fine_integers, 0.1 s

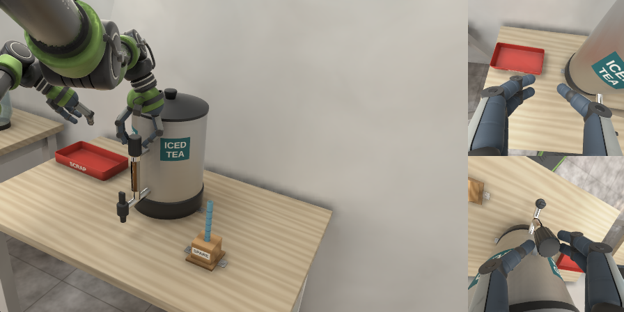R 483 296 276, -18 15 -97, -76 61 23, 36, tips 0 -26 144, 12 26 146, -12 27 146. L 423 508 268, 54 27 -80, 44 -90 0, 34, tips 0 26 145, 12 -25 147, -12 -25 147. Base. Camera 60 -545 724, 60 65 -46, 76 -64 10
48331,29575,27647,13138,-27255,-3217,3571,0,-2632,14430,1152,2611,14649,-1151,2686,14604,42301,50776,26842,-27758,-6426,-9260,3425,0,2626,14535,1152,-2509,14682,-1152,-2510,14682,0,0,0

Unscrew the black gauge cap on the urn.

48271,29459,27535,4484,-30466,-3908,3870,0,-2765,14472,1151,2763,14629,-1151,2734,14589,42276,50764,26869,-27755,-6430,-9281,3437,0,2653,14541,1151,-2493,14685,-1151,-2493,14685,10,-3,3
